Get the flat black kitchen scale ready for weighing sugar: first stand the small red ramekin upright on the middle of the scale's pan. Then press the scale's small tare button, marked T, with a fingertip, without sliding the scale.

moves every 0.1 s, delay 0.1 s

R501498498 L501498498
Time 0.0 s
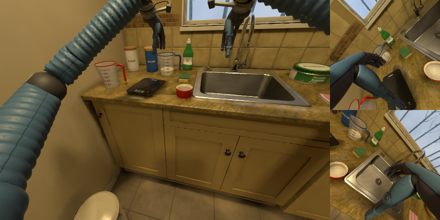C535 R561532399500600500526500597116t515473639i523611642m506611642r489611637e640529301 L490532429500600500474500403116t515527639i523389642m506389642r490388637e393546356

L512503493500501500500
L530511486500502500500
R501499499 L543520481500503500500
L545525480500504500500
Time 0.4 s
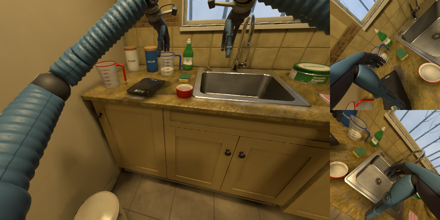C535 R561532399500600500526500597116t515473639i523611642m506611642r489611637e640529301 L500537425500600500472500404116t515527639i523389642m506389642r490388637e398549358

L541530481500504500500e517516506
L537533482500505500500
L532539485500505500500
L526544488500504500500
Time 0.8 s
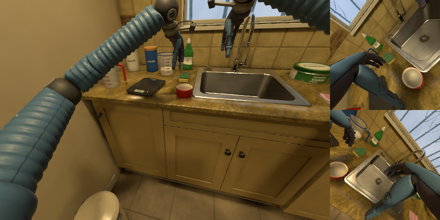C535 R561532399500600500526500597116t515473639i523611642m506611642r489611637e640529301 L516552418500600500465500406116t515527639i523389642m506389642r490388637e404556360

R500498499 L518544491500503500500
L511539494500503500500
L505529497e497518498
L502519498500501499500e497511498
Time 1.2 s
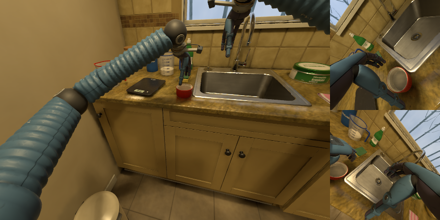C535 R561532399500600500526500597116t515473639i523611642m506611642r489611637e640529301 L521569415499600500462500408116t515527639i523389642m506389642r490388637e404565360

L500509498
hold
hold
L501498499
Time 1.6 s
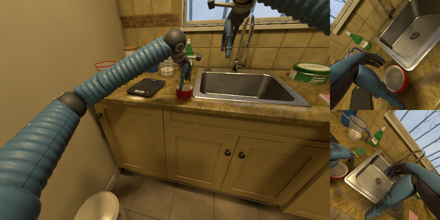C535 R561532399500600500526500597116t515473639i523611642m506611642r489611637e640529301 L521572415500600500461500408116t515527639i523389642m506389642r490388637e403567360

hold
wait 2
L500497499
L500496498
L500496498
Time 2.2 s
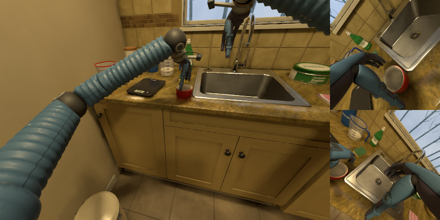C535 R561532399500600500526500597116t515473639i523611642m506611642r489611637e640529301 L521572415500600500461500408116t515527639i523389642m506389642r490388637e403567360

hold
hold
L500505499
L500513499
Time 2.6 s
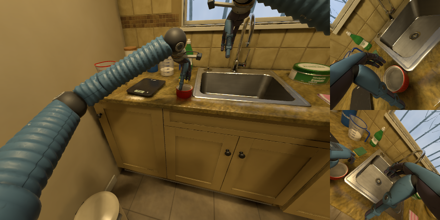C535 R561532399500600500526500597116t515473639i523611642m506611642r489611637e640529301 L521573415500600500461500408116t515527639i523389642m506389642r490388637e403567360

L500523499500501501500
L500526500
L500523500
L500514499
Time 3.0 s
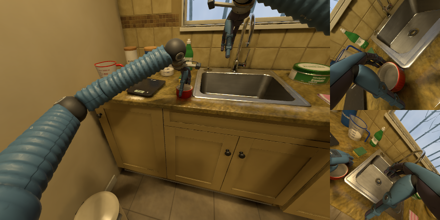C535 R561532399500600500526500597116t515473639i523611642m506611642r489611637e640529301 L521583415499600500461499408116t515527639i523389642m506389642r490388637e401573359

L500505499
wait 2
Lt500499501i500502500m500502500r500502500
Lt500496502i500505500m500505500r500505500
Lt500493502i500508500m500508500r500508500
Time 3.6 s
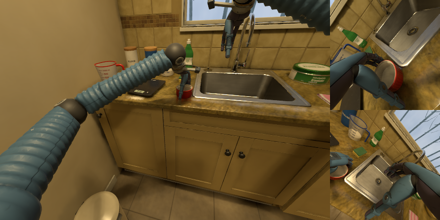C535 R561532399500600500526500597116t515473639i523611642m506611642r489611637e640529301 L521585416500600500461500408116t515525639i523391642m506390642r490390637e401574358

Lt500491502i500510500m500510500r500510500
Lt500489501i500510500m500510500r500510500
Lt500491503i500505500m500510500r500505500
Lt500493502i500501500m500505500r500505500
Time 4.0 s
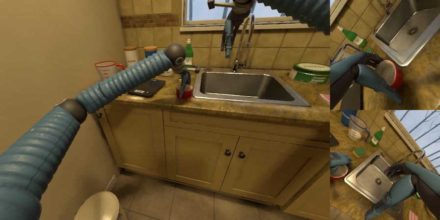C535 R561532399500600500526500597116t515473639i523611642m506611642r489611637e640529301 L521585416500600500461500408101t515518641i523401642m506402642r490402637e401574358

Lt500484504i500508501m500503500r500504500
Lt500475504i499513501m500504500
Lt500469504i499516500m500506500
Lt501475503m500507499
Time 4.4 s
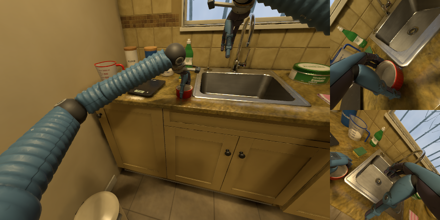C535 R561532399500600500526500597116t515473639i523611642m506611642r489611637e640529301 L521585415500600500461500408086t515504646i523403643m506403642r490406637e401574358

L501494499t501475502i499521499m500512499
L500487499t502474502i498524499m500514499r500505500
L497474501500499500500t502473502e503487503
L491466504501497500500r500505500e502481503
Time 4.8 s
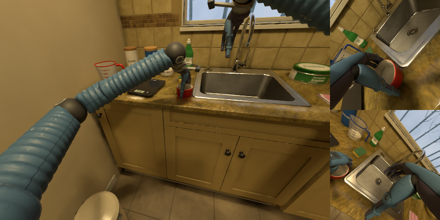C535 R561532399500600500526500597116t515473639i523611642m506611642r489611637e640529301 L521582415500600500461500408085t515502646i523401643m506402643r489407637e401571359

L478468512501492500500
L466478519500486500500
L460488523500483500500
L461495523500482500500
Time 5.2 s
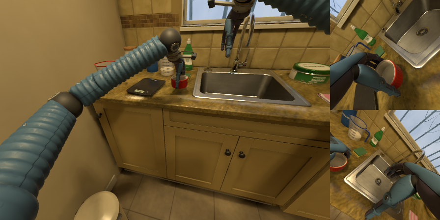C535 R561532399500600500526500597116t515473639i523611642m506611642r489611637e640529301 L510571422500600500475500403086t515503646i523401643m506402643r489407638e397566358

L463498522500481500500e488498496
L465498521500480500500e489497496
L465497521501481500500e492498497
R501498498 L464497521501481500500e494498498
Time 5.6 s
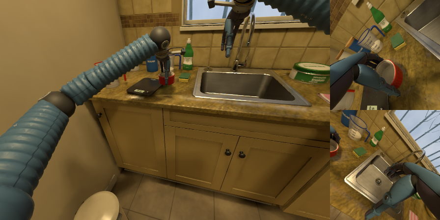C535 R561532399500600500526500597116t515473639i523611642m506611642r489611637e640529301 L495571431500600500503500400086t515503646i523401643m506402643r489407638e392564356

L462499522501481501500e495500498
L461500523500482501500e495500498
L463505522500485500500e493501497
L468509519501489500500
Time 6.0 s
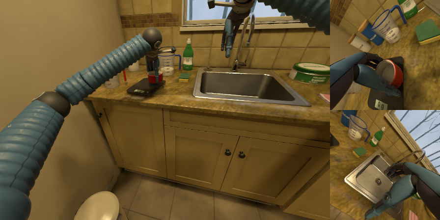C535 R561532399500600500526500597116t515473639i523611642m506611642r489611637e640529301 L478572442500600500529500404086t515503646i523401643m506402643r489407638e388564354

L480511511501494501500
L491510504
hold
L501500499
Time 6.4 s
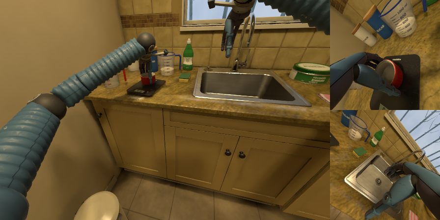C535 R561532399500600500526500597116t515473639i523611642m506611642r489611637e640529301 L471577446500600500536500407086t515503646i523401643m506402643r489407638e386566353

L501497499
hold
Lt501474502i498524499
L501499499
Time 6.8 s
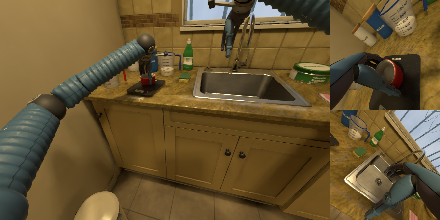C535 R561532399500600500526500597116t515473639i523611642m506611642r489611637e640529301 L471577446500600500536500407086t515503646i523401643m506402643r489407638e386566353

L501501499
L501502498
L501502498
L501501498
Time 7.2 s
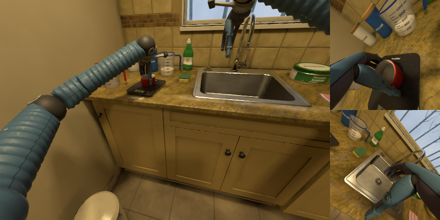C535 R561532399500600500526500597116t515473639i523611642m506611642r489611637e640529301 L471579446500600500536500407086t515503646i523401643m506402643r489407638e385566353

L500501499
hold
hold
hold
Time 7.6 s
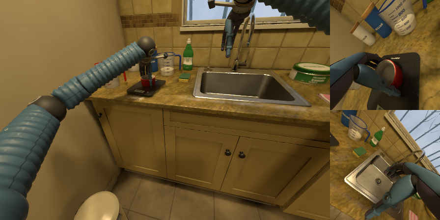C535 R561532399500600500526500597116t515473639i523611642m506611642r489611637e640529301 L471580447500600501536501407086t515503646i523401643m506402643r489407638e385567353

L501500499t501487502i499512501m500507500r500502500
L501501498t500499500i500500501m500500501r500500501
L501500498t500500499i500499500m500499500r500499500
L501498499t500499498
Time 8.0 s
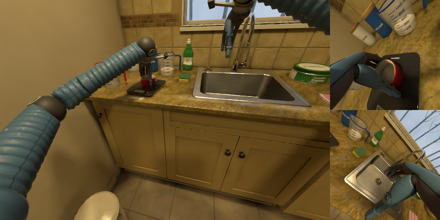C535 R561532399500600500526500597116t515473639i523611642m506611642r489611637e640529301 L471580446500600501536501407092t515507645i523399643m505400643r489406638e385567353

L501492499t500499499i500501500m500500499r500499500
L501484499i499500500r500499500
L501471497t500505499i500496500m500496500r500495500e505487503
L502464493500499500500t500512498i500492500m500492500r500489500
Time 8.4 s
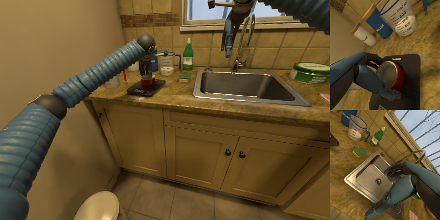C535 R561532399500600500526500597116t515473639i523611642m506611642r489611637e640529300 L471574446500600500536500407095t515507644i522398643m505398642r489404638e386564353

L505468478500497500500t500516497i501492500m500491500r500486500
L509479463500494500500t500514496r500489500e500494500
L511489453500491500500t500509497e493486497
L513494448500488500500e491472496
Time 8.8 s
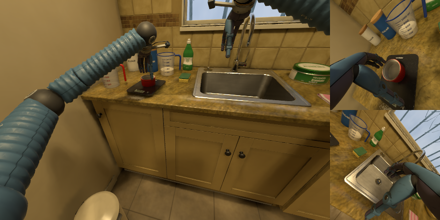C535 R561532399500600500526500597116t515473639i523611642m506611642r489611637e640529301 L474566433500600501543501410116t515525640i523390643m506390642r489389638e385559353

L513497444499487500500e490465495
L513499444499487500500e493463495
L512505448499488500500e496464495
L512512455499490500500e497468495
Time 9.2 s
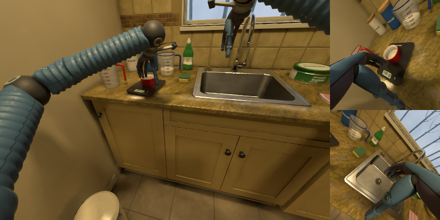C535 R561532399500600500526500597116t515473639i523611642m506611642r489611637e640529301 L478566414500600501558501418116t515527639i523390643m505390642r489389638e381547351

L508523468499493500500e497475495
L504529483e497483496
L501524493499499500500e499489498
L500518497499499500500e501498501
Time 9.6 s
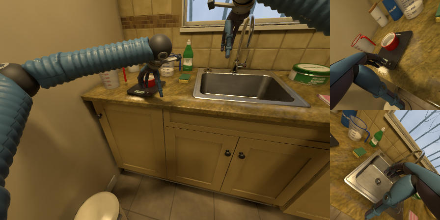C535 R561532399500600500526500597116t515473639i523611642m506611642r489611637e640529301 L481577403500600500564500423116t515527639i523390643m506390642r489389638e378535349

L501506499e501498500
hold
hold
hold
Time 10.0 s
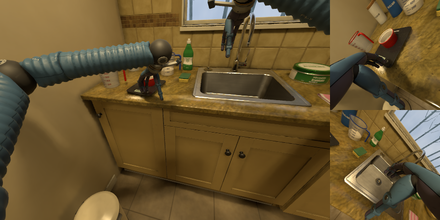C535 R561532399500600500526500597116t515473639i523611642m506611642r489612637e640529301 L481579403500600500565500424116t515527639i523390643m506390642r489389638e378534348

hold
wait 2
L502498499
hold
hold
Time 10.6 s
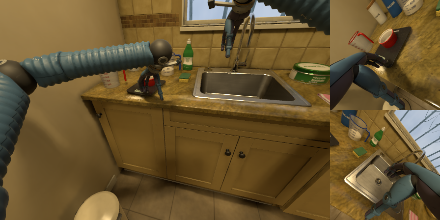C535 R561532399500600500526500597116t515473639i523611642m506611642r489612637e640529301 L481579403500600500565500424116t515527639i523390643m506390642r489389638e378534348

hold
Lt506497502i500496499m500499500
Lt541470504i501483494m500490500r500496499
Lt569431489i502472487m500472496r498481496
Lt561399464i503463477m499456488r496469491
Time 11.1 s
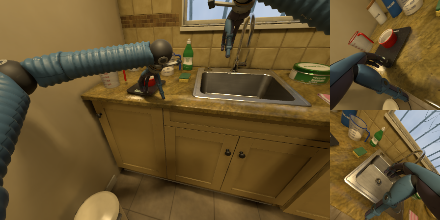C535 R561532399500600500526500597116t515473639i523611642m506611642r489612637e640529301 L481579403500600500565500424106t561495641i525372636m506376642r488381637e378534348

Lt512392446m499458481r495466484
Lt479424458r495476485
Li501491490m499489490r497486489
Lt488491497i501495495m499498498
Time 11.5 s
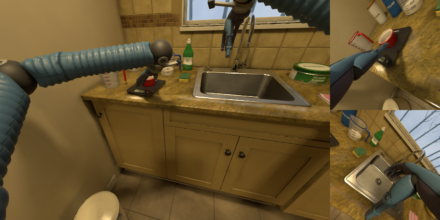C535 R561532399500600500526500597116t515473639i523611642m506611642r489612637e640529301 L481579403500600500565500424031t570385586i527344616m504333623r482344619e378534348

Lt495504508i501506506m500532520r500509507
Lt490513516i502521519m501602518r504569524
Lt480519518i503528521m501630464r508621490
Lt473520513i501529518m501590427r508607437
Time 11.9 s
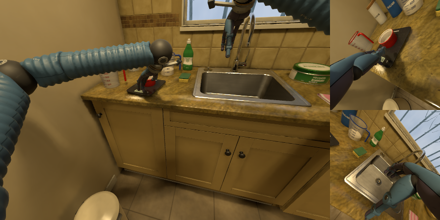C535 R561532399500600500526500597116t515473639i523611642m506611642r489612637e640529301 L481579403500600500565500424000t556395601i530362631m505442634r487422639e378534348

Li500518510r505551428
Lt489506500i500510505
Lt496503500i500504502m500500492
Lm500499493r499498493
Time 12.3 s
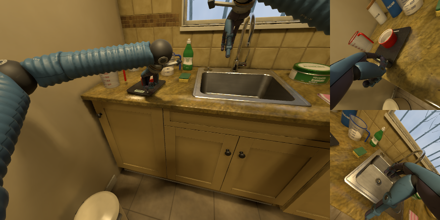C535 R561532399500600500526500597116t515473639i523611642m506611642r489612637e640529301 L481579403500600500565500424000t536409606i530381642m505471572r492473567e378534348

L500499499
L500501499m500499498e502496500
L500503498r500500499e500494499
L500504498e500494499
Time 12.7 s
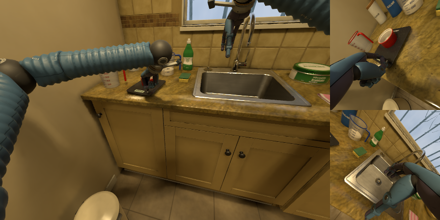C535 R561532399500600500526500597116t515473639i523611642m506611642r489612637e640529301 L481580403500600500565500424000t535410607i530382642m505470567r491471561e378532347

L500504499e502495500
L500504499e503493500
L501503499e503493500
L501503499e504492500
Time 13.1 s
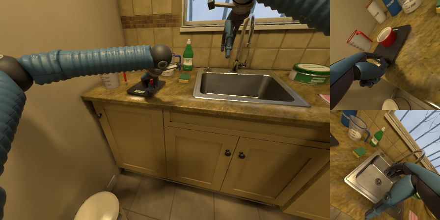C535 R561532399500600500526500597116t515473639i523611642m506611642r489612637e640529301 L481583403500600500565500424000t535410607i530382642m505469567r491471561e378529347

L501503499e502495500
R501498499 L501499499i500501500e502503502
L500498499e501509503
Le501505502
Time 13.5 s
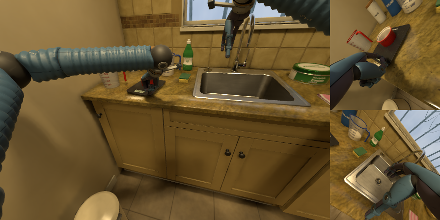C535 R561532399500600500526500597116t515473639i523611642m506611642r489612637e640529301 L481583403500600501565501424000t535410607i529381641m505469567r491471561e378528347

hold
Li500501500
hold
Li500501501
L501493499i500502501
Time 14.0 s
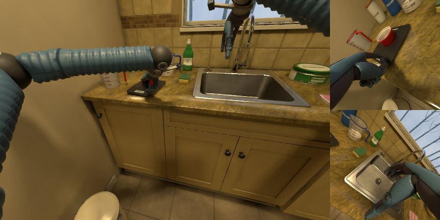C535 R561533399500600500526500597116t515473639i523611642m506611642r489612637e640530301 L481583403500600501565500424000t535410607i530381641m505469567r491471561e378528347

L501486498e504489499
L501474496e504476495
L503461494i500499500e505466492
L505453490e508460490
